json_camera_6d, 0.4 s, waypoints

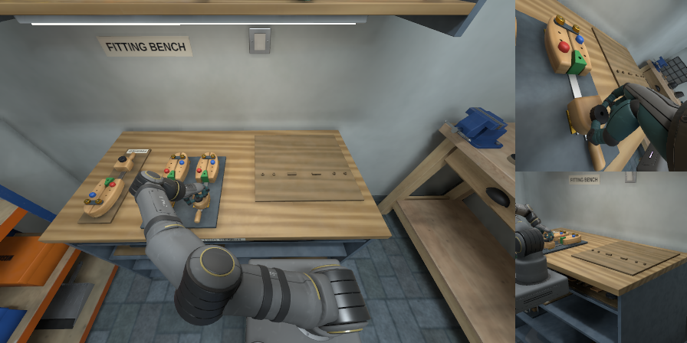R -215 104 659, -1 65 76, 81 -44 39, 14, tips 14 21 91, 14 56 92, 5 37 53. Base. Head 0 49. Camera 624, 0 -65 -76
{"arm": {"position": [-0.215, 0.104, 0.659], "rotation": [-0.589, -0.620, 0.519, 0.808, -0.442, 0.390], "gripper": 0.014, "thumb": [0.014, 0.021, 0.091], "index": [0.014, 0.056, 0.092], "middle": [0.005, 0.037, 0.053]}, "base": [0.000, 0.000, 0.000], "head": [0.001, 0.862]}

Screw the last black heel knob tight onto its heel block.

{"arm": {"position": [-0.216, 0.104, 0.659], "rotation": [-0.517, -0.652, 0.555, 0.856, -0.391, 0.338], "gripper": 0.000, "thumb": [0.015, 0.028, 0.087], "index": [0.016, 0.046, 0.088], "middle": [0.005, 0.037, 0.053]}, "base": [0.000, 0.000, 0.000], "head": [-0.006, 0.860]}
